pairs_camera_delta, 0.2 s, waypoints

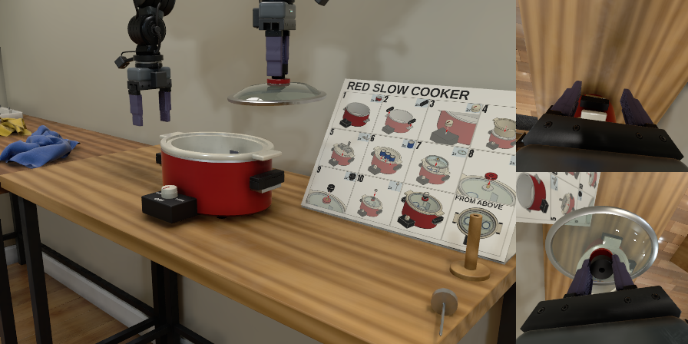R 38 -201 1007, 0 96 26, -29 25 -92, 37. L -258 -130 1257, 0 96 26, 66 -20 73, 72. Base. Camera 369, 0 -96 -26

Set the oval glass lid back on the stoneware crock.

R: position x=-65 y=+26 z=+42 rotation rx=+0.0 ry=-35.9 rz=-9.3 grip=-10 | L: position x=-26 y=+12 z=+30 rotation rx=+0.0 ry=-0.1 rz=+0.2 | base forward=+0 left=+0 turn_left=+0.0
